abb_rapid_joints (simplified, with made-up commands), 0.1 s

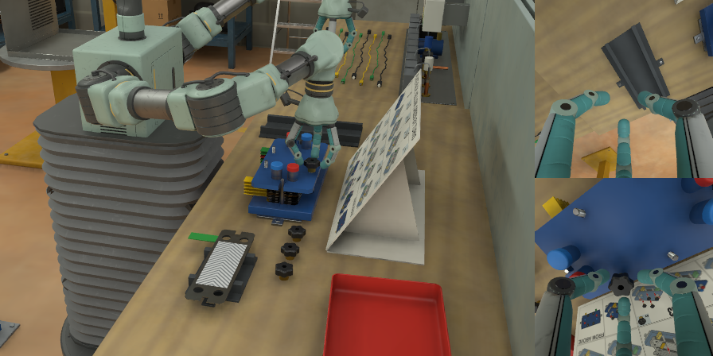R joints 103 32 -87 92 -125 128 164, 513 -171 109, -3 -4 -100, 86 52 -5, 43, tips 0 -30 147, 25 15 146, -26 15 146. L joints 127 41 -103 86 -110 130 -92, 492 265 237, 0 0 -100, 0 -100 0, 44, tips 0 30 147, 26 -15 146, -26 -15 146. Torso joints 248. Base. Camera 684 -1395 692, -19 87 -46, 97 22 1
T_ROB_R: MoveAbsJ [102.5,32.3,-86.5,92.1,-124.6,128.2,164.2], v10, fine, tool0;
T_ROB_R: g_MoveTo 43.4;
T_ROB_R: Set_thumb [0.0,-30.1,146.6];
T_ROB_R: Set_index [25.1,14.8,146.2];
T_ROB_R: Set_middle [-25.7,15.3,146.4];
T_ROB_L: MoveAbsJ [127.4,41.0,-103.3,85.9,-110.3,130.5,-92.5], v10, fine, tool0;
T_ROB_L: g_MoveTo 43.6;
T_ROB_L: Set_thumb [0.0,29.9,146.7];
T_ROB_L: Set_index [25.8,-15.0,146.4];
T_ROB_L: Set_middle [-25.6,-14.8,146.4];
Set_torso [247.9];
Set_base [0.0,0.0,0.0];

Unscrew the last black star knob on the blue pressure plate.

T_ROB_R: MoveAbsJ [102.5,32.3,-86.5,92.2,-124.7,128.2,164.3], v10, fine, tool0;
T_ROB_R: g_MoveTo 43.7;
T_ROB_R: Set_index [25.3,14.9,146.0];
T_ROB_R: Set_middle [-25.6,15.2,146.3];
T_ROB_L: g_MoveTo 44.0;
T_ROB_L: Set_thumb [0.0,30.1,146.7];
T_ROB_L: Set_index [26.2,-15.1,146.5];
T_ROB_L: Set_middle [-25.5,-15.3,146.5];
Set_base [-0.2,0.0,0.0];
